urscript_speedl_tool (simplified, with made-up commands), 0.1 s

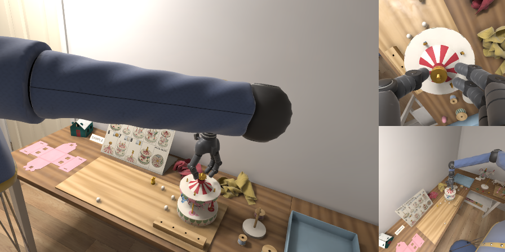R 125 667 889, 0 100 -1, 85 0 52, 43, tips 0 -34 176, 15 32 178, -15 31 178. Base. Camera 1645, 4 45 89, 100 -10 0

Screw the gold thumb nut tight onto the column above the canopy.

speedl(in_tool([-0.025, -0.050, 0.008, 0.01, 0.00, -1.05]), a=5)
rq_move(184)
set_thumb([0.000, 0.000, 0.000])
set_index([0.000, 0.000, 0.000])
set_middle([0.000, 0.000, 0.000])
set_base([0.000, 0.000, 0.00])
